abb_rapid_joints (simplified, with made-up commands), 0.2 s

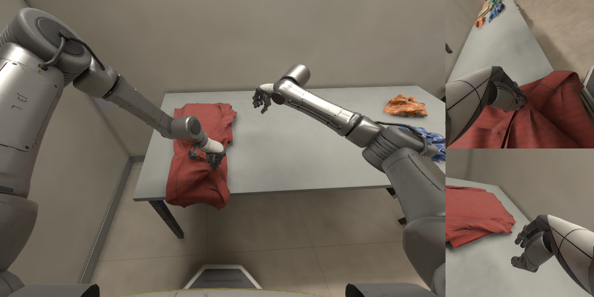R joints 58 44 -51 88 53 -57 26, 796 -176 978, 9 5 -99, 89 44 10, 29, tips 15 28 134, 24 73 136, 6 74 135, -11 75 131. L joints 100 36 -136 98 -25 5 122, 551 40 855, -4 16 -99, -27 95 16, 0, tips 19 -52 133, 24 -62 138, 5 -44 132, -11 -51 132. Torso joints 749. Base. Head 0 49. Camera 135 -1 1444, 66 0 -75, 0 -100 0
T_ROB_R: MoveAbsJ [57.8,44.2,-51.3,88.1,53.3,-56.7,26.5], v10, fine, tool0;
T_ROB_R: g_MoveTo 29.5;
T_ROB_R: Set_thumb [14.8,27.8,134.1];
T_ROB_R: Set_index [24.5,73.3,135.5];
T_ROB_R: Set_middle [6.5,73.7,134.9];
T_ROB_R: Set_ring [-11.3,74.7,131.0];
T_ROB_L: MoveAbsJ [99.8,36.3,-135.9,97.9,-24.7,5.0,122.1], v10, fine, tool0;
T_ROB_L: g_MoveTo 0.0;
T_ROB_L: Set_thumb [18.8,-51.5,132.9];
T_ROB_L: Set_index [24.3,-61.7,137.7];
T_ROB_L: Set_middle [5.3,-44.0,131.6];
T_ROB_L: Set_ring [-11.3,-50.8,131.7];
Set_torso [748.6];
Set_base [0.0,0.0,0.0];
Set_head [-0.1,48.6];

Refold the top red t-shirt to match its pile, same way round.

T_ROB_R: MoveAbsJ [57.8,44.3,-51.2,88.2,53.2,-56.8,26.6], v10, fine, tool0;
T_ROB_R: Set_thumb [14.9,28.3,134.1];
T_ROB_R: Set_index [24.5,73.0,135.6];
T_ROB_R: Set_middle [6.5,73.2,135.4];
T_ROB_R: Set_ring [-11.3,74.0,130.9];
T_ROB_L: MoveAbsJ [100.2,33.7,-136.4,96.5,-23.5,4.7,123.2], v80, fine, tool0;
T_ROB_L: Set_thumb [20.8,-71.2,122.9];
T_ROB_L: Set_index [20.9,-37.3,128.1];
T_ROB_L: Set_middle [5.8,-43.9,131.0];
Set_base [-0.1,0.0,0.0];
Set_head [0.0,48.6];
